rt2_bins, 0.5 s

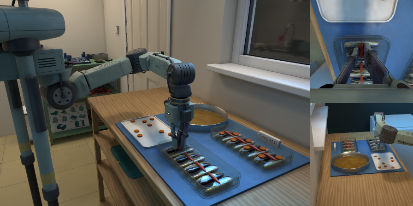R 464 -408 48, -1 0 -100, 97 -25 -1, 14. Base. Camera -75 -880 451, 63 70 -34, 74 -67 0

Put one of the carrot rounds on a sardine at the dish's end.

0 148 171 155 129 127 172 207 128 128 128
